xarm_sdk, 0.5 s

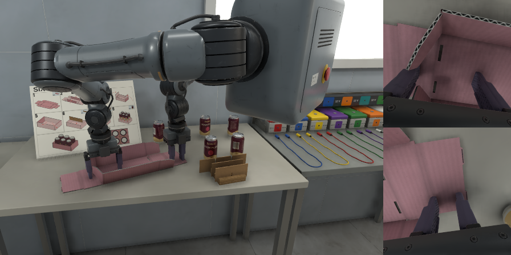R 376 -29 19, 0 0 -100, -40 -92 0, 32. L 516 203 15, 0 0 -100, -40 -92 0, 94. Base. Camera -229 675 511, 56 -74 -36, -79 -61 2
right.set_servo_cartesian([375.6, -29.4, 19.4, -179.9, -0.1, -23.8])
right.set_gripper_position(289)
left.set_servo_cartesian([515.9, 202.7, 14.7, 180.0, 0.1, -23.8])
left.set_gripper_position(846)
base.move(0.0, 0.0, 0.0)

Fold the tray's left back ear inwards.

right.set_servo_cartesian([319.0, 3.6, 18.8, -179.9, -0.1, -23.8])
left.set_servo_cartesian([514.9, 203.1, 3.4, 179.7, 0.0, -23.9])
left.set_gripper_position(849)
